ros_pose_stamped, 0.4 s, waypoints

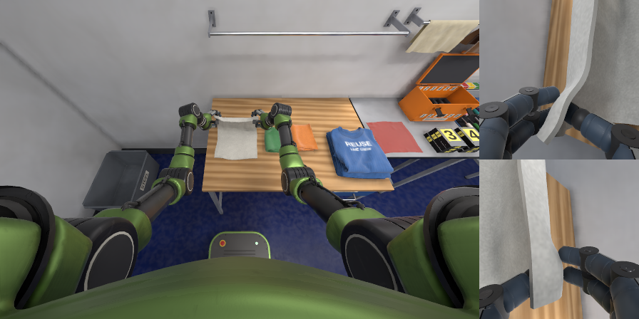R 794 -88 980, 75 47 -46, 53 0 85, 0, tips 0 -8 141, 12 8 143, -12 10 144. L 794 127 980, 75 -47 -46, -52 0 -85, 0, tips 0 4 140, 12 -8 144, -12 -6 144. Base. Head 0 60. Camera 103 0 1681, 50 0 -87, 0 -100 0
right_pose: {position: {x: 0.7944, y: -0.0885, z: 0.9804}, orientation: {x: 0.516, y: 0.683, z: 0.483, w: 0.185}}
right_gripper: {position: 0.0000}
right_thumb: {thumb_x: 0.0000, thumb_y: -0.0082, thumb_z: 0.1412}
right_index: {index_x: 0.0115, index_y: 0.0076, index_z: 0.1434}
right_middle: {middle_x: -0.0115, middle_y: 0.0097, middle_z: 0.1442}
left_pose: {position: {x: 0.7940, y: 0.1268, z: 0.9797}, orientation: {x: -0.516, y: 0.681, z: -0.485, w: 0.185}}
left_gripper: {position: 0.0000}
left_thumb: {thumb_x: 0.0000, thumb_y: 0.0044, thumb_z: 0.1405}
left_index: {index_x: 0.0115, index_y: -0.0082, index_z: 0.1443}
left_middle: {middle_x: -0.0115, middle_y: -0.0062, middle_z: 0.1440}
base: {forward: 0.0000, left: 0.0000, turn_left: 0.000}
head: {pan: -0.002, tilt: 1.049}

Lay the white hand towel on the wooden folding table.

right_pose: {position: {x: 0.6886, y: -0.0906, z: 0.8897}, orientation: {x: 0.585, y: 0.703, z: 0.397, w: 0.078}}
right_thumb: {thumb_x: 0.0000, thumb_y: 0.0154, thumb_z: 0.1267}
right_index: {index_x: 0.0115, index_y: -0.0100, index_z: 0.1343}
right_middle: {middle_x: -0.0115, middle_y: -0.0110, middle_z: 0.1338}
left_pose: {position: {x: 0.6881, y: 0.1265, z: 0.8886}, orientation: {x: -0.585, y: 0.701, z: -0.400, w: 0.079}}
left_thumb: {thumb_x: 0.0000, thumb_y: -0.0177, thumb_z: 0.1263}
left_index: {index_x: 0.0115, index_y: 0.0133, index_z: 0.1328}
left_middle: {middle_x: -0.0115, middle_y: 0.0123, middle_z: 0.1339}
base: {forward: 0.0001, left: 0.0000, turn_left: 0.000}
